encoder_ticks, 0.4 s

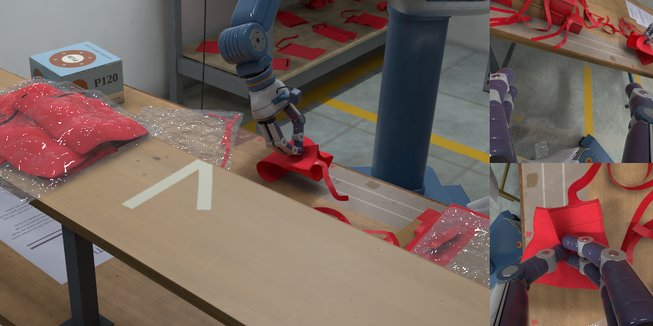R joints 117 37 54 11 -65 6, 623 -448 832, 13 42 -90, 73 -65 -20, 0, tips 0 -14 144, 12 -2 145, -12 -1 145. L joints 135 -5 101 99 -45 -25, 642 37 911, 43 -70 -57, -66 -68 33, 126, tips 0 75 145, 12 -74 147, -12 -74 147. Torso joints 635. Camera 2009 -676 1598, -87 8 -49, 9 100 2
3383,2472,2662,2171,1304,2116,0,0,-14,144,12,-2,145,-12,-1,145,3582,1991,3197,3175,1533,1762,126,0,75,145,12,-74,147,-12,-74,147,635

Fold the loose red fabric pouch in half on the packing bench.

3381,2469,2660,2170,1303,2118,0,0,-8,141,12,-8,142,-12,-5,143,3581,1992,3196,3173,1533,1763,126,0,75,145,12,-74,147,-12,-74,147,635
